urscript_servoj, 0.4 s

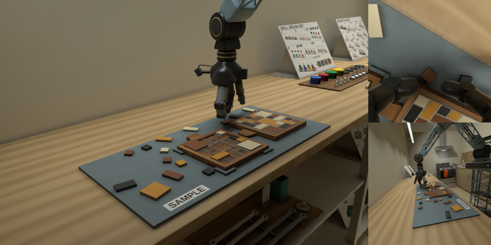R joints -1 49 -19 92 22 42 52, 777 -151 42, 1 0 -100, 18 -98 0, 33, tips 0 -29 158, 30 125 157, 0 27 161, -30 123 159. Torso joints 556. Camera 378 738 376, 50 -79 -35, -85 -52 -3
servoj([-0.0253, 0.8613, -0.3391, 1.6022, 0.3841, 0.7365, 0.9034])
rq_move(201)
set_thumb([0.000, -0.029, 0.158])
set_index([0.030, 0.125, 0.157])
set_middle([0.000, 0.027, 0.161])
set_ring([-0.030, 0.123, 0.159])
set_torso([0.556])

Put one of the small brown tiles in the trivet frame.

servoj([-0.0177, 0.8907, -0.3267, 1.6048, 0.3942, 0.7038, 0.8954])
set_thumb([0.000, -0.028, 0.158])
set_middle([0.000, 0.027, 0.160])
set_ring([-0.030, 0.125, 0.156])
